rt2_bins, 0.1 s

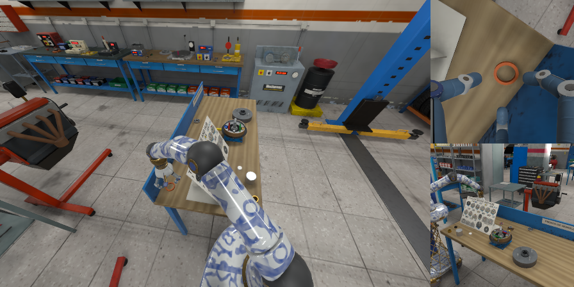R 383 482 900, 0 0 -100, 1 100 0, 65, tips 0 -40 142, 35 20 143, -35 20 143. Base. Head 9 46. Camera 20 164 1616, 69 11 -72, 16 -99 0

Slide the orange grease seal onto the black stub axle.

0 128 128 123 128 128 128 139 128 128 128 128 128 128 128 128 128 128 128 128 128 128
